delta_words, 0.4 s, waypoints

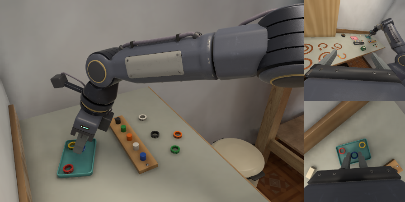R -171 418 456, -39 92 3, 9 0 100, 23. L 565 194 -17, -92 32 22, 13 -28 95, 110. Camera 1224, 0 54 84, 100 0 0

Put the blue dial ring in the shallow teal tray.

R left 1 down 16 away 3 close 8 L right 0 tipaway 0
